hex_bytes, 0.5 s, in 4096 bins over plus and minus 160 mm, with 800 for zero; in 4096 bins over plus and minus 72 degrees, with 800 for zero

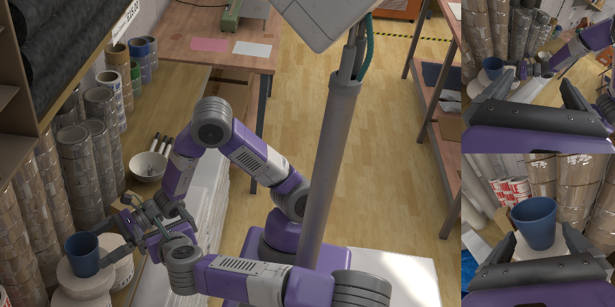R -305 1030 844, -81 30 -51, -53 0 85, 94. L -120 815 746, -33 39 86, 89 -17 42, 94. Camera 1224, 3 63 77, 100 -4 0

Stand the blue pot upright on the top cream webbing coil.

8437F74E0800800800000800800800800800800000
